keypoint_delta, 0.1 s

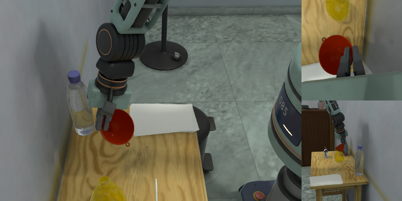R -119 570 484, -25 94 -23, -93 -30 -21, 5. Camera 748, 0 69 72, 100 0 0

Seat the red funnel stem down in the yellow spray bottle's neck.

R487474471504480444510486458
